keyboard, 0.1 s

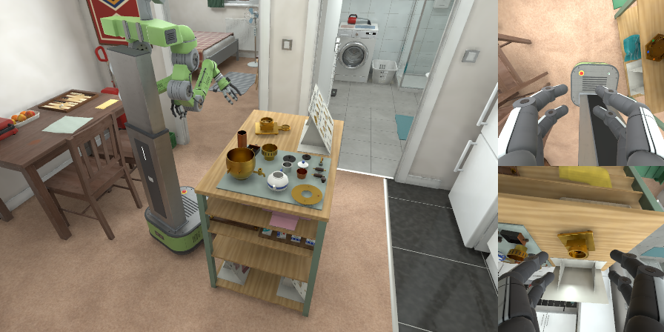R -97 737 1780, 63 75 -20, 22 8 97, 93, tips 18 -57 147, 18 52 147, -18 52 147, -18 -52 147. L -501 899 1874, 0 100 0, 79 0 -61, 40, tips 18 28 146, 18 -28 146, -18 -28 146, -18 28 146. Base. Camera 1794, -1 58 81, 100 2 0

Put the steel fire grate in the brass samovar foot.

R> d23 f4 s8 e4 x16 thumb 0 2 0 index 0 -2 0 middle 0 -2 0 ring 0 2 0 L> x1
